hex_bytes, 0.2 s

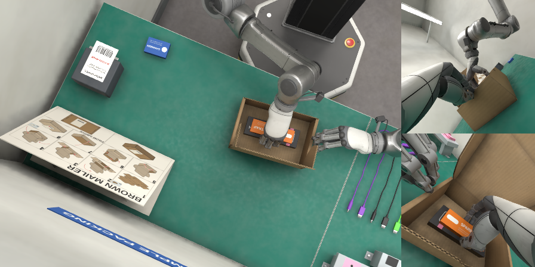R 220 1371 193, -7 100 2, -28 0 -96, 39, tips 14 21 134, 25 76 136, 6 76 135, -11 75 131. L 349 1332 158, -81 58 -13, 59 78 -20, 0, tips 18 -48 134, 25 -60 137, 7 -57 135, -11 -52 132. Base. Camera 1414, 0 99 14, 100 0 0

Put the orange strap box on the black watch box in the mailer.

8008008008008008009A97FD7DE80880181280280080E803800814800800800800800800800FFF800800800800800800800800800800800800800800800
